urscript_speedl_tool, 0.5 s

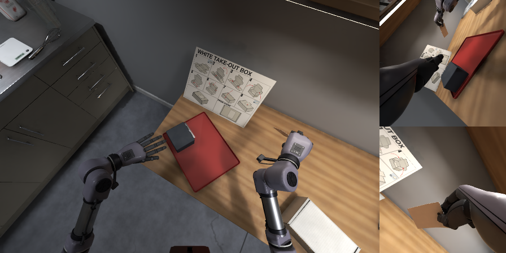R 425 586 176, 54 74 40, 33 -62 71, 0, tips 16 44 123, 21 55 125, 5 51 124, -12 43 56, -28 40 51. L -198 664 139, 14 89 43, -91 29 -30, 29, tips 56 -104 74, 30 -143 97, 5 -153 102, -20 -144 97, -44 -122 85. Base. Head 0 69. Camera 808, 0 93 36, 100 0 0

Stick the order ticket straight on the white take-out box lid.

speedl(in_tool([-0.095, -0.023, 0.021, -0.36, -0.43, -0.27]), a=5) # right
rq_move(255) # right
set_thumb([-0.004, -0.015, 0.008]) # right
set_index([0.000, 0.006, 0.003]) # right
set_middle([0.000, 0.005, 0.004]) # right
set_ring([0.000, 0.000, 0.000]) # right
set_little([0.000, 0.000, 0.000]) # right
speedl(in_tool([0.000, 0.000, 0.000, 0.00, 0.00, 0.00]), a=5) # left
rq_move(178) # left
set_thumb([0.000, 0.000, 0.000]) # left
set_index([0.000, 0.000, 0.000]) # left
set_middle([0.000, 0.000, 0.000]) # left
set_ring([0.000, 0.000, 0.000]) # left
set_little([0.000, 0.000, 0.000]) # left
set_base([0.000, 0.000, 0.000])
set_head([0.00, 0.00])
